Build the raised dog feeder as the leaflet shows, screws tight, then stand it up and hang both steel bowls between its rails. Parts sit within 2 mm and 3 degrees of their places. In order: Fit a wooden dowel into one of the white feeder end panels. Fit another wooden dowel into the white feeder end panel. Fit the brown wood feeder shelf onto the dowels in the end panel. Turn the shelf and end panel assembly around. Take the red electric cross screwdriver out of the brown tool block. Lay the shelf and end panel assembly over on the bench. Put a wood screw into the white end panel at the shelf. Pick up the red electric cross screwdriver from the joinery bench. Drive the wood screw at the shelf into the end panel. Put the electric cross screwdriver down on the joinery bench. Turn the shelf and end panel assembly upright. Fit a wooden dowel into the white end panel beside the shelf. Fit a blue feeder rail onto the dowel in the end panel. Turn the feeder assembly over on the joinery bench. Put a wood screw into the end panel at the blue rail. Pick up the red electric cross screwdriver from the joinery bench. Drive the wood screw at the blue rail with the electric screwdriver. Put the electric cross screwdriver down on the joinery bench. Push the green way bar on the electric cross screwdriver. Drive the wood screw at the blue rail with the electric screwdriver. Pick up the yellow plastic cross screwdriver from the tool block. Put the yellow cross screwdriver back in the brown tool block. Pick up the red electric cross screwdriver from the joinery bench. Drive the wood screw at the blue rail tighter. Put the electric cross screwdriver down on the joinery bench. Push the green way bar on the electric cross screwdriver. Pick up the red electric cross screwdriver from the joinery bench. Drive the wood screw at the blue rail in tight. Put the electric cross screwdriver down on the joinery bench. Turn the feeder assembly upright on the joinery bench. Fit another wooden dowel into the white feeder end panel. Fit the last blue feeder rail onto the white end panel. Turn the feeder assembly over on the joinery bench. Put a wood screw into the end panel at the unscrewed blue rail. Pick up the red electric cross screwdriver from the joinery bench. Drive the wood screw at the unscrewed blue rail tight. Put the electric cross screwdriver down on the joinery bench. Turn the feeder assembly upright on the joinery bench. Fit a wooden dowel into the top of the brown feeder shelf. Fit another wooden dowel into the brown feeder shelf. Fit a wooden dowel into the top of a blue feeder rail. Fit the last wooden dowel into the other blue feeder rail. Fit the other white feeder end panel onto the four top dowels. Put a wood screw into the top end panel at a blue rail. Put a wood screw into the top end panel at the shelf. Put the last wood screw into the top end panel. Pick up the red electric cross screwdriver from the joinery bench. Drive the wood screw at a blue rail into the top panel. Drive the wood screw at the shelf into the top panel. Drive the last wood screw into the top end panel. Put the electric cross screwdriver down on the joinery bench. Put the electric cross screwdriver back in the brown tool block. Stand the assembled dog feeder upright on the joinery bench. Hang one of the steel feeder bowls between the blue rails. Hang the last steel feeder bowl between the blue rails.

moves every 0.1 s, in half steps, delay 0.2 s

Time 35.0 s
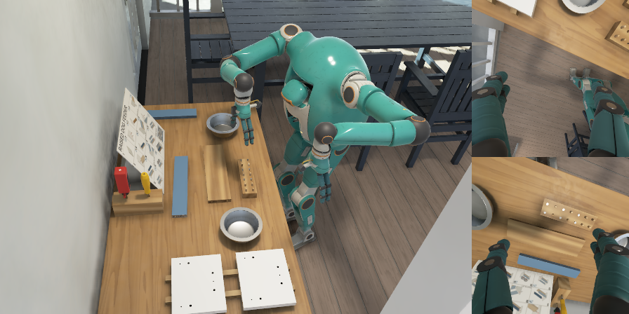C543 R513763575500600500546500411126t500425646i512574647m488574647e500729645 L575757496501600499455501589126t500575645i512426647m488426647e649701505

hold
R492496493495500504500 L500488500
R479492485489502508500e490476510 L500470500
R459482471479504515500e480450520 L500440500
R438472456468504524500e481448524 L500410500
R425460448462502530500e485468523 L498392501
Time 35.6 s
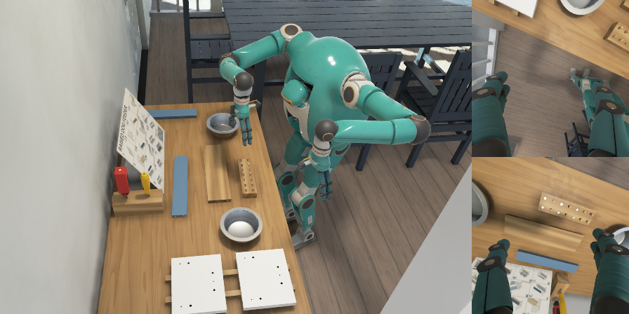C543 R508761571494599492544495411126t500425646i512574647m488574647e498724647 L575750496501600499455501589126t500575645i512426647m488426647e649698505

R420448445459500535500e487480522 L496384501
R422440448459498535500e490494520 L479400495496502505500
R426430453460496537500e490496520 L454416492494502512500e435508483
R429424458461494538500 L426434490490502517500e435492489
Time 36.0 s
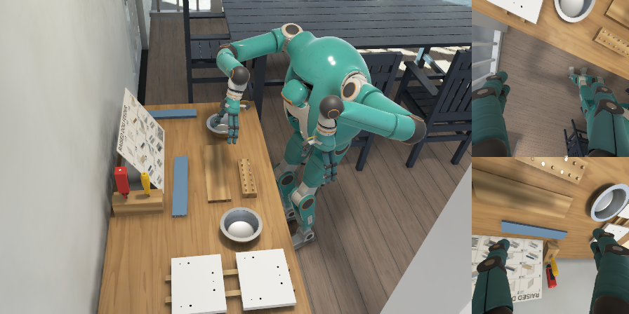C543 R494752560474591468546482413126t500425646i512574647m488574647e496719650 L574729496500600499455501589126t500575645i512426647m488426647e645699504

R433414463462492540500 L402448488487502522500e434478494
R439404468465490543500 L391454486486502528500e440472499
R447398472466488545500 L389454484485502531500e441478501
R458398476469486545500 L388456483484504532500e436490500
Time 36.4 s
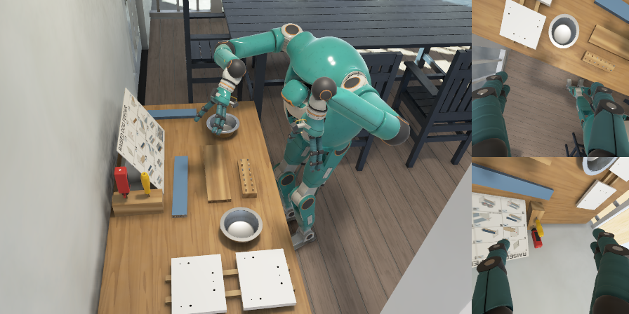C543 R478734551453568443557473422126t500425646i512574647m488574647e493717655 L557716493486599492456501590126t500575645i512426647m488426647e630698501

R465394483472484546500 L385458482482504530500e432496503
R476392488473482547500 L388458483484502529500e432500505
R487390492476480548500 L395458485485502531500
R496398495478480548500 L413470487486502525500
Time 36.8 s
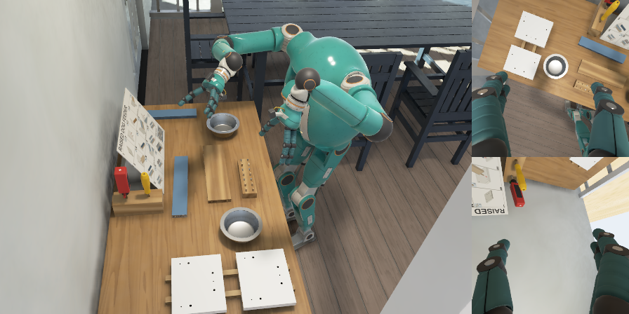C543 R469710546443535426573479435126t500425646i512574647m488574647e491713659 L532707489465592481458502591126t500575645i512426647m488426647e616695501

R506398498481480549500 L441478491490502517500
R517404503485480551500 L466488495495500511500
R525410507486478552500
R533416511489478553500
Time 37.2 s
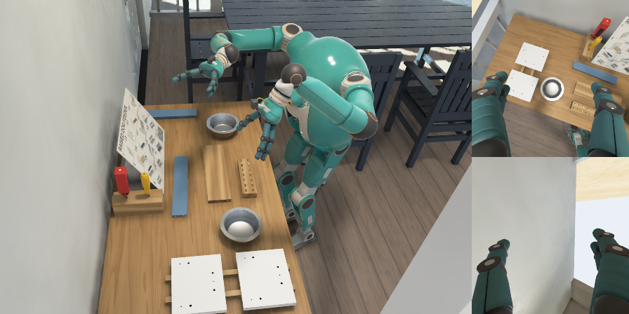C543 R470684545450499413587503450126t500425646i512574647m488574647e490709666 L515700486452584475458503591126t500575645i512426647m488426647e604695503

R539424513491478552500
R545434514493478552500
R547448517498478551500
R551458519502478553500
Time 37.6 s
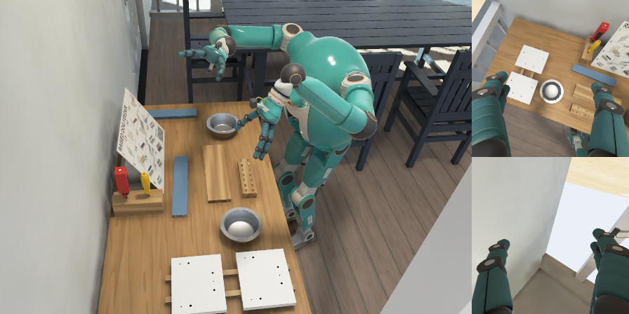C543 R477669547467479408587530462126t500425646i512574647m488574647e489706671 L515700486451583475458503591126t500575645i512426647m488426647e604695503

R554468520505480554500
R553480521506480552500
R551488525508480551500
R546500526511482552500
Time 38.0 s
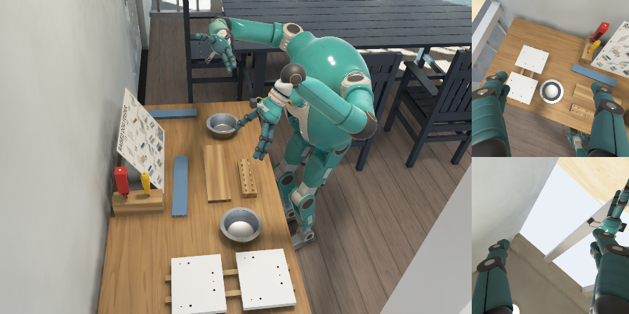C543 R489660551491472404573563475126t500425646i512574647m488574647e489700678 L515700486451583475458503591126t500575645i512426647m488426647e604695503

R545512527513484552500
R540522530518484551500
R532528531519486550500
R525536534522488551500
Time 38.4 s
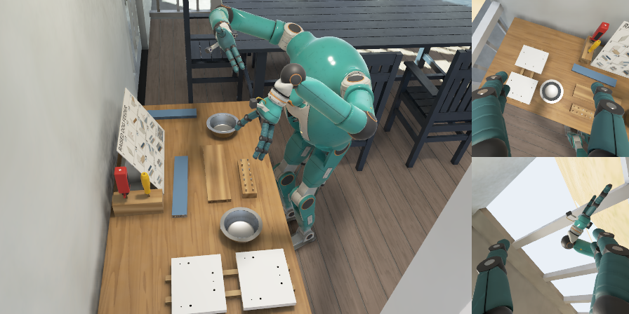C543 R500661557513482403545589489126t500425646i512574647m488574647e491690686 L515700486451583475458503591126t500575645i512426647m488426647e604695503

R516544535524488549500
R507546540526490548500
R499552543528492549500
R492554546529494546500
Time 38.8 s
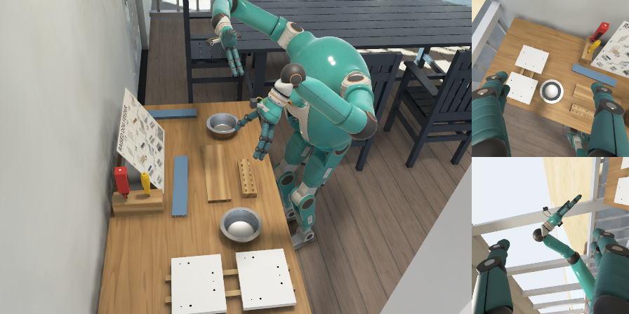C543 R505670564525505403509599507126t500425646i512574647m488574647e495679694 L515700486451583475458503591126t500575645i512426647m488426647e604695503

R482556550532496546500
R471556556535500544500
R462552560535502544500
R456550565535502541500
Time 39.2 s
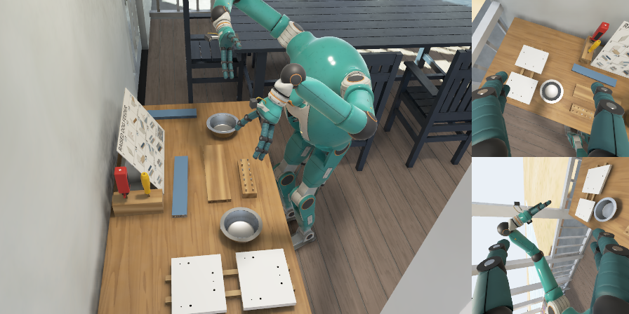C543 R501685577520538410470590531126t500425646i512574647m488574647e503667703 L515700486451583475458503591126t500575645i512426647m488426647e604695503

R450548571537504540500
R445544577538508539500
R440538581538510539500
R437530586539512536500
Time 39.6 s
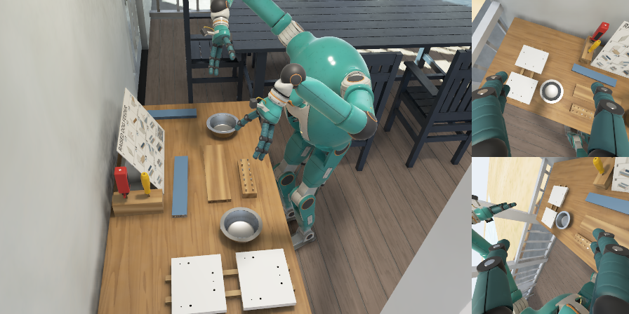C543 R491695590504561421449570551126t500425646i512574647m488574647e508663708 L515700486451583475458503591126t500575645i512426647m488426647e604695503

R436524592538514534500
R437518596538516532500
R439512599537518530500e514502529
R443504599536520528500e507510527
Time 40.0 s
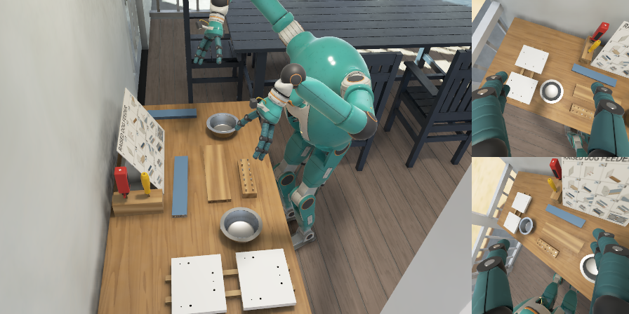C543 R475702613476579444441533573126t500425646i512574647m488574647e515659716 L515700486451583475458503591126t500575645i512426647m488426647e604695503

R448498598535520527500e503514525
R458496581530518520500e500514520
R471492559519512513500
R484498532512508506500
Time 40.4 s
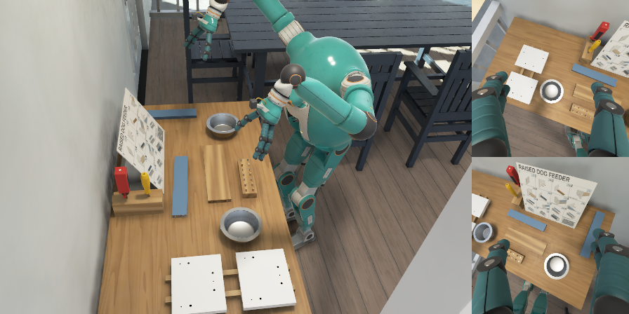C543 R464702632456583466447506585126t500425646i512574647m488574647e516661720 L515700486451583475458503591126t500575645i512426647m488426647e604695503

R494502512
R500500500501500502500
hold
hold
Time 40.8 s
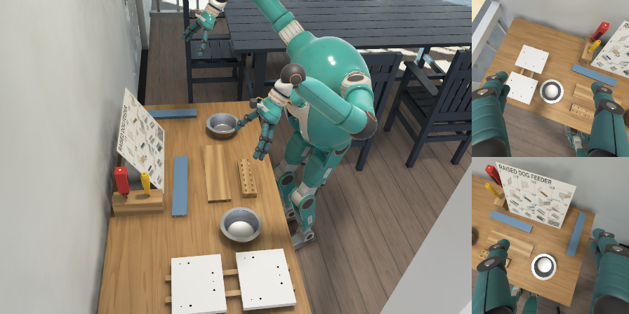C543 R461702638451583475451497587126t500425646i512574647m488574647e516662722 L515700486451583475458503591126t500575645i512426647m488426647e604695503

hold
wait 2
L500518503496504498500t500492500i500509500m500509500
L503538508492508493500t500488500i500512500m500512500
L504570512488512487500t500489500i500511500m500511500
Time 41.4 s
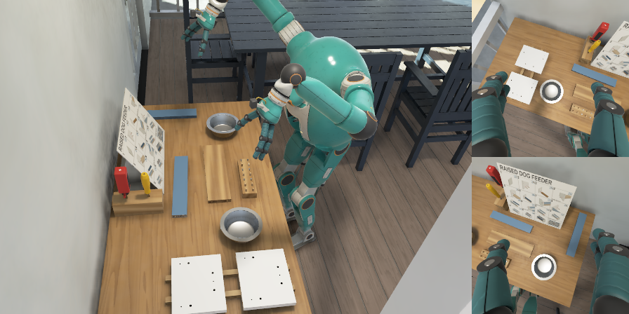C543 R461702638450583475451497587126t500425646i512574647m488574647e516662722 L515700486451583475458503591126t500575645i512426647m488426647e604695503

L505592516484516485500t500491500i500511500m500511500
L505610521480520483500t500493500i500511500m500511500
L507614522479522481500t500494500i500511500m500511500
L508616524479522481500t500494500i500511500m500511500
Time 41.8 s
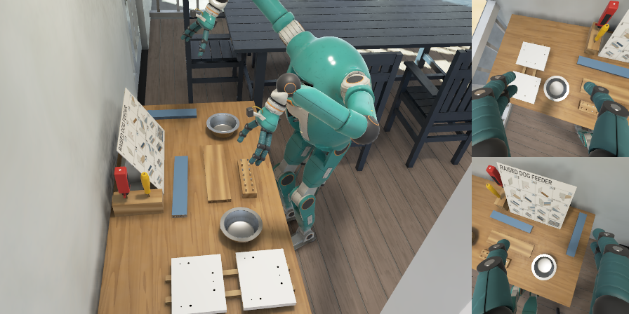C543 R461702638451583474451497587126t500425646i512574647m488574647e516662722 L516717489456585470469517594102t500561646i512442647m488442647e609702501

L509618523477522479500t500494500i500511500m500511500
L509616523479522481500t500493500i500511500m500511500
L510614527479524481500t500492500i500511500m500511500
L515610531481526481500t500491500i500510500m500510500
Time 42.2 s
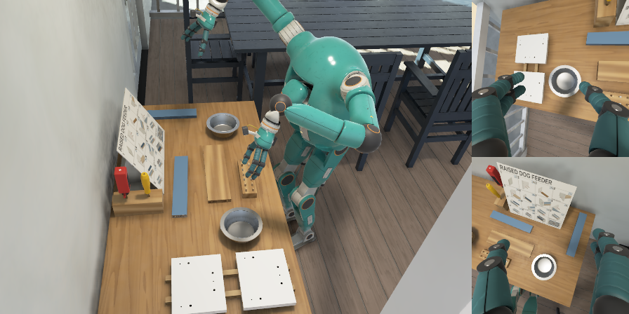C543 R461702638450583474451497587126t500425646i512574647m488574647e516662722 L518739493463585463486534593084t500554646i512453647m488453647e610707500

L523610535483528480500t500491500i500505500m500505500
L527608537483530480500t500491500i500504500m500504500
L528606539484532482500t500491500
L528604539484532482500t500497499i500505499m500505499
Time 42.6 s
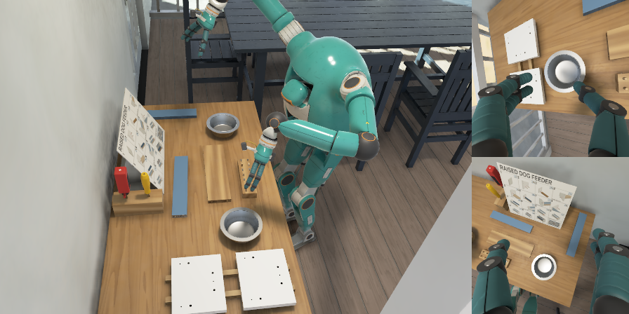C543 R461702638450583474451497587126t500425646i512574647m488574647e516662722 L521763500467585458509547588063t500544646i512465647m488465647e611715500

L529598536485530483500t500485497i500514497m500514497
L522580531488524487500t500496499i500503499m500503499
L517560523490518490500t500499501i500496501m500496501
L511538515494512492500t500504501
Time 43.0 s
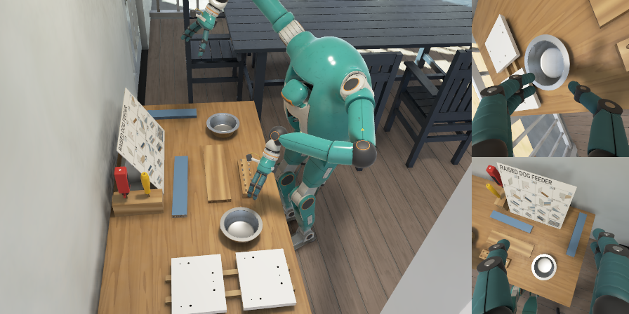C543 R461702638450583474451497587126t500425646i512574647m488574647e516662722 L527786508469584455536554576048t500535645i512471646m488471646e611724500

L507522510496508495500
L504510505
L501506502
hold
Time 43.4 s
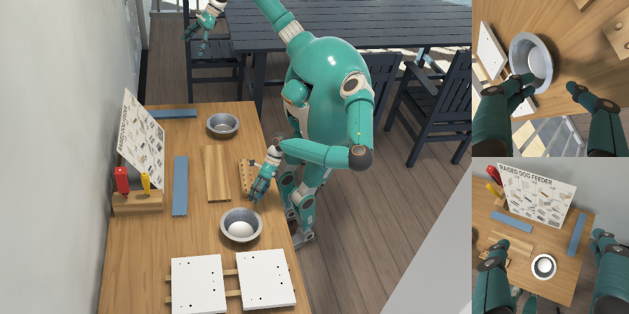C543 R461702638450583474451497587126t500425646i512574647m488574647e516662722 L530795512469583454547556569050t500534646i512467647m488467647e610729501

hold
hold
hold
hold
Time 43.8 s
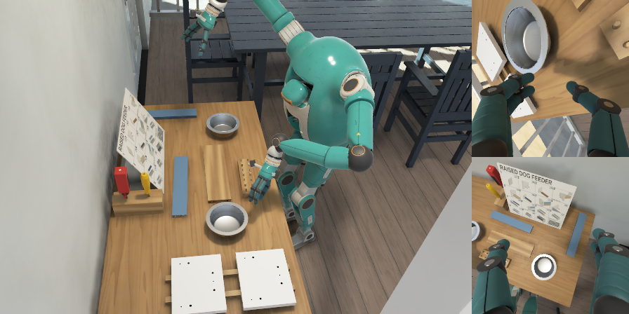C543 R461702638450583474451497587126t500425646i512574647m488574647e516662722 L530796512469583454547556569050t500534645i512467647m488467647e610729501

L498504487
L493510470
L491522450
L487530435
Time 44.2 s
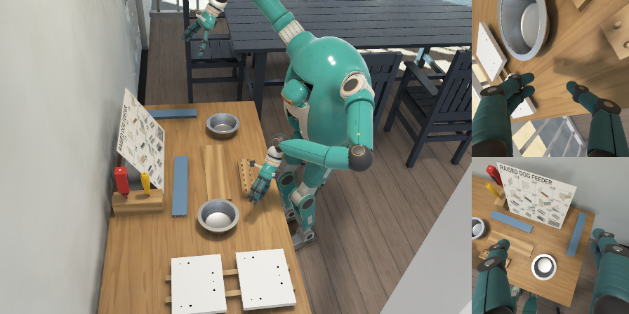C543 R461702638450583474451497587126t500425646i512574647m488574647e516662722 L530796511469583454547556569050t500534645i512467647m488467647e610729501

L483538433
L480542443
L482544459
L484536475
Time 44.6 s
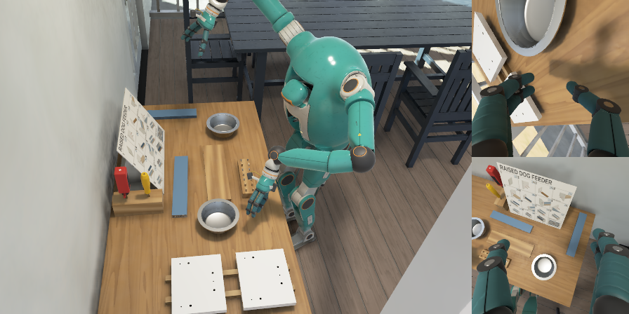C543 R461702638450583474451497587126t500425646i512574647m488574647e516662722 L527802498469583454547555569050t500534645i512467647m488467647e612730501

L489524485
L495514494
L498506497
hold
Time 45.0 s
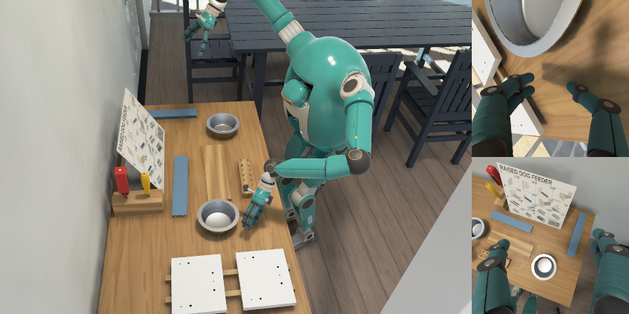C543 R461702638450583475451497587126t500425646i512574647m488574647e516662722 L524810492469583454547555569050t500534645i512467647m488467647e609734502

L500500500
hold
Lt500496500i500505500m500505500
Lt500495500
Lt500495500i500506500m500506500
Lt500495500i500506500m500506500
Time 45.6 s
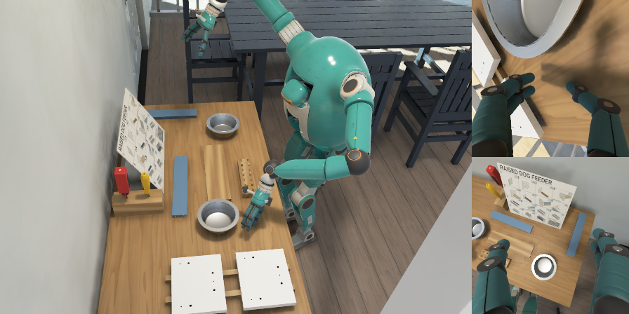C543 R461702638450583474451497587126t500425646i512574647m488574647e516662722 L524811491469583454547555569045t500532645i512470647m488470647e609734502

Lt500495500i500506500m500506500
Lt500495500i500506500m500506500
Lt500495500i500506500m500506500
Lt500495500i500506500m500506500
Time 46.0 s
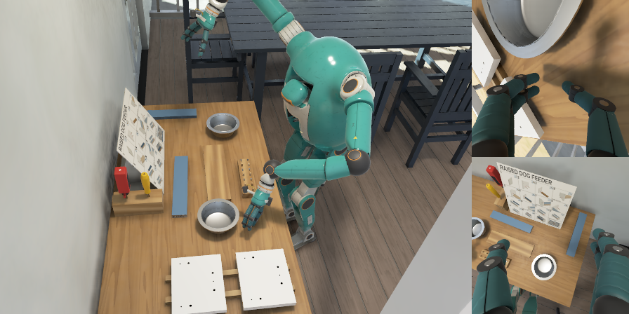C543 R461702638450583474451497587126t500425646i512574647m488574647e516662722 L524811491469583454547555569034t500526645i512476647m488476647e609734502

Lt500495500i500506500m500506500
Lt500495500i500506500m500506500
Lt500495500i500506500m500506500
Lt500495500i500506500m500506500
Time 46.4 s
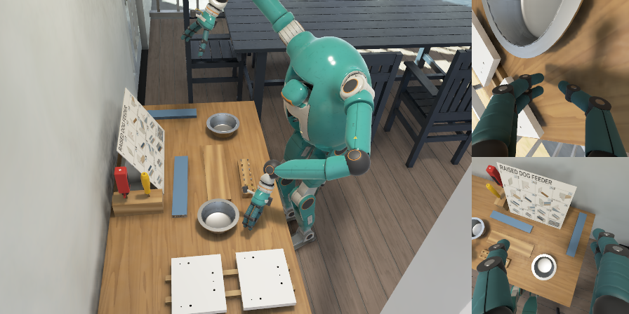C543 R461702638450583474451497587126t500425646i512574647m488574647e516662722 L524811491469583454547555569021t500520645i512483647m488483647e609734502

Lt500495500i500506500m500506500
Lt500495500i500506500m500506500
Lt500495500i500506499m500506499
Lt500495500i500506499m500506499
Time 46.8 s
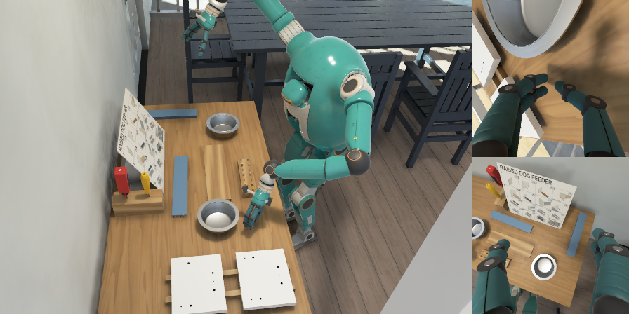C543 R461702638450583474451497587126t500425646i512574647m488574647e516662722 L524811491469583454547555569008t500514645i512489647m488489647e609734502

Lt500495500
Lt500495500
Lt500497498i500502499m500502499
Lt500486493i500511495m500511495
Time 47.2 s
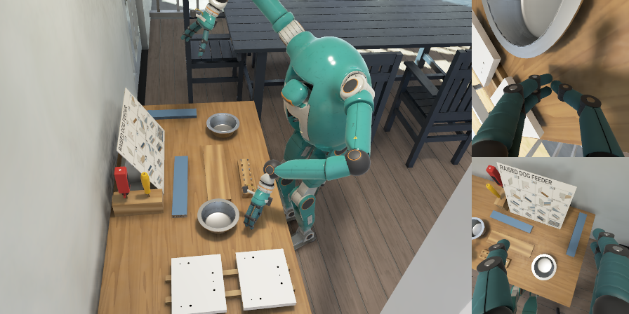C543 R461702638450583474451497587126t500425646i512574647m488574647e516662722 L524811491469583454547555569000t500508646i512496646m488496646e609734502

Lt500474483i500521488m500521488
L500498500t500473482i500522487m500522487
L498482501t500480488i500516491m500516491
L495462504501502502500t500488493i500510495m500510495
L484432512504504505500t500495497i500505498m500505498
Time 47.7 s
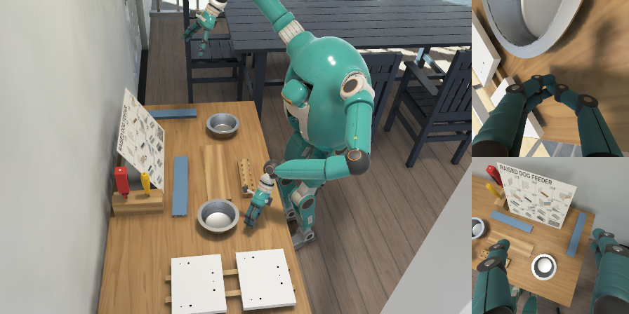C543 R461702638450583474451497587126t500425646i512574647m488574647e516662722 L524811491469583454547555569000t500502643i512500644m488500644e609734502

L469410522508506507500t500501500i500500501m500500501
L458398531512508509500t500505501i500497501m500497501
L454406536513508511500
L463426527510508510500
